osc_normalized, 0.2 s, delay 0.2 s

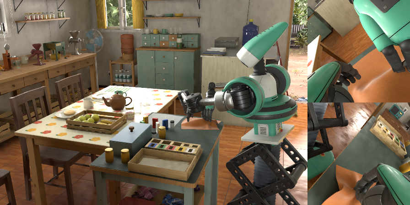R 437 -207 846, 1 0 -100, -31 95 0, 0, tips 14 54 119, 19 60 126, 4 60 123, -13 56 121, -28 58 109. L 570 -163 842, -1 -1 -100, -29 96 -1, 67, tips 15 -6 124, 21 -88 125, 4 -88 125, -13 -89 122, -27 -90 109. Base. Camera -541 1618 1594, 60 -75 -29, -78 -62 -2

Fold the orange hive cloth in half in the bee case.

[0.000, 0.000, 0.000, 0.000, 0.000, 0.000, 1.00, 0.000, 0.000, 0.000, 0.000, 0.000, 0.000, 0.000, 0.000, 0.000, 0.000, 0.000, 0.000, 0.000, 0.000, 0.000, -0.003, -0.008, -0.065, 0.000, 0.000, 0.000, -0.41, 0.000, 0.000, 0.000, 0.000, 0.000, 0.000, 0.000, 0.000, 0.000, 0.000, 0.000, 0.000, 0.000, 0.000, 0.000, 0.000, 0.000, 0.000]
